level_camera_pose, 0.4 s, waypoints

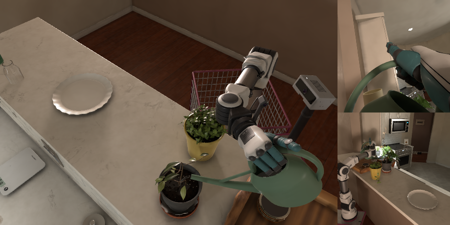R 262 521 280, 64 29 -71, -39 -68 -62, 0, tips 65 95 79, 23 44 58, 5 45 54, -12 43 53. Camera 840, 0 75 66, 100 0 0
R566630320564529429461432438000t500500500i500500500m500500500r500500500

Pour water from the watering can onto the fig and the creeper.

R566630320564529429461433437000i500502498m500502498r500502499
